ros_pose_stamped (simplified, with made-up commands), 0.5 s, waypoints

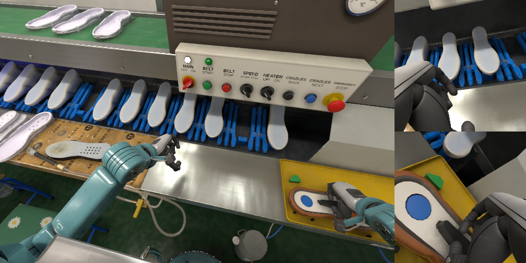R 399 -370 34, 0 -16 -99, 100 2 -1, 8, tips 18 30 107, 18 62 108, 6 44 63. L 426 134 110, 15 -48 -87, -95 -31 0, 31, tips 16 -15 107, 16 -78 108, 7 -43 74. Base. Head 12 50. Camera 150 16 587, 63 13 -77, 21 -98 0
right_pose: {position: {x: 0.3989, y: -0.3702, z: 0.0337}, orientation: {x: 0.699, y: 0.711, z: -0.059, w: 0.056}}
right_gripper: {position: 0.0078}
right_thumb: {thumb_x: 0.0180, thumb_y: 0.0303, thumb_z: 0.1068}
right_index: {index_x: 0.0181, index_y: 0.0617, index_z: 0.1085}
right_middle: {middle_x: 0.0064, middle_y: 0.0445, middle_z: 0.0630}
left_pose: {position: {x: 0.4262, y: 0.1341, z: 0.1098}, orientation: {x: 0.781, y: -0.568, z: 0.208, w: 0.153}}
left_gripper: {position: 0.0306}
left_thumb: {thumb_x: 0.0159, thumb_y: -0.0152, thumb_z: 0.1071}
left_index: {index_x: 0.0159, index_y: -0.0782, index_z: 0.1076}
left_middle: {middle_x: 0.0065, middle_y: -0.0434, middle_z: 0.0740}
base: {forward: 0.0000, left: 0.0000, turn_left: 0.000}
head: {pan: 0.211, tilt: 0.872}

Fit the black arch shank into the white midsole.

right_pose: {position: {x: 0.4011, y: -0.3686, z: 0.0263}, orientation: {x: 0.702, y: 0.708, z: -0.053, w: 0.055}}
right_gripper: {position: 0.0000}
right_thumb: {thumb_x: 0.0177, thumb_y: 0.0328, thumb_z: 0.1047}
right_index: {index_x: 0.0189, index_y: 0.0563, index_z: 0.1056}
left_pose: {position: {x: 0.4264, y: 0.1341, z: 0.1096}, orientation: {x: 0.781, y: -0.568, z: 0.208, w: 0.153}}
left_thumb: {thumb_x: 0.0158, thumb_y: -0.0150, thumb_z: 0.1071}
left_index: {index_x: 0.0156, index_y: -0.0783, index_z: 0.1077}
left_middle: {middle_x: 0.0065, middle_y: -0.0441, middle_z: 0.0734}
